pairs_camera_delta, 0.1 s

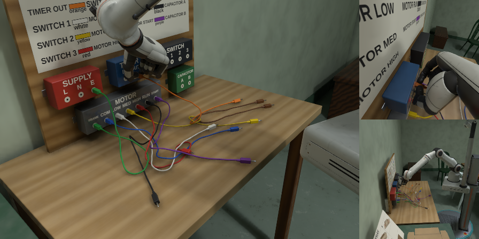R -134 -135 969, -28 64 72, 72 -36 60, 0, tips 22 54 153, 27 81 157, 9 63 89, -14 60 80, -31 59 72. Base. Camera 497, -4 -88 -48

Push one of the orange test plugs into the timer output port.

position x=+2 y=+0 z=+2 rotation rx=-0.1 ry=-0.1 rz=-0.1 grip=+1 thumb thumb_x=+0 thumb_y=-1 thumb_z=+0 index index_x=+0 index_y=+0 index_z=+0 middle middle_x=+0 middle_y=+0 middle_z=+1 ring ring_x=+0 ring_y=+0 ring_z=+0 little little_x=+1 little_y=+0 little_z=+0 | base forward=+0 left=+0 turn_left=+0.0
